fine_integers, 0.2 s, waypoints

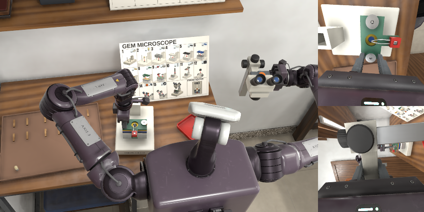R 483 -348 346, 15 99 0, 0 0 -100, 30. L 486 164 140, 0 0 -100, -98 20 0, 33. Base. Camera -357 224 1404, 58 -14 -81, -17 -98 4
48332,-34772,34622,-15719,1188,-1203,2974,48574,16401,13959,-19875,24312,79,3309,0,0,0

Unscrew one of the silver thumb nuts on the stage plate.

48268,-34710,34967,-15764,1190,-1160,0,48581,16384,14007,-6436,30743,46,3309,36,-44,-7
